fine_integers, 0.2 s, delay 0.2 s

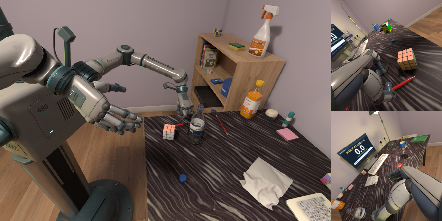R 426 -10 391, 45 73 -51, 72 -64 -27, 93, tips 15 -10 122, 21 103 119, 4 105 123, -13 105 119, -28 101 98. L 486 380 65, -3 -12 -99, -63 78 -7, 11, tips 17 -27 104, 18 -69 106, 6 -36 86, -9 -32 77, -18 -33 68. Camera 614 -291 623, -24 76 -60, 95 32 2
42628,-970,39103,-21673,-7754,-10247,9310,1486,-974,12204,2126,10338,11906,395,10507,12291,-1254,10537,11947,-2837,10150,9842,48588,37968,6533,10171,-28907,1603,1099,1732,-2652,10384,1767,-6900,10550,583,-3601,8634,-856,-3161,7674,-1832,-3268,6786

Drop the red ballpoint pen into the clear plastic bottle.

42648,-984,39092,-21672,-7748,-10244,9310,1481,-970,12204,2128,10337,11907,393,10506,12291,-1256,10535,11947,-2838,10148,9843,48269,37973,2375,9638,-29947,94,1132,1724,-2638,10440,1756,-6915,10553,620,-3599,8594,-862,-3136,7790,-1828,-3230,7092
